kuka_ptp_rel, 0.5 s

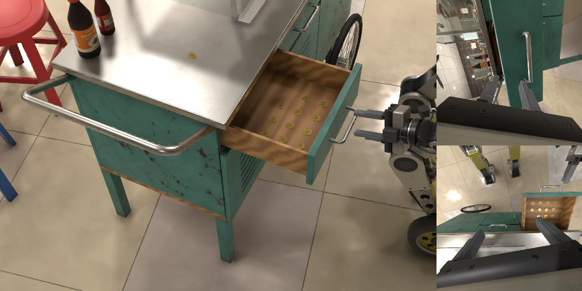R joints 121 12 -92 99 -59 90 -94, 341 19 1086, 0 0 -100, 0 100 0, 110. L joints -64 46 10 122 54 17 51, 291 323 794, 93 -23 -29, -18 42 -89, 44. Torso joints 377. Camera 277 1364 2040, 22 -57 -79, -96 -27 -7

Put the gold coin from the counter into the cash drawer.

L: PTP_REL {A1 6.30, A2 -3.29, A3 14.91, A4 8.22, A5 -3.69, A6 -29.63, A7 -7.49}
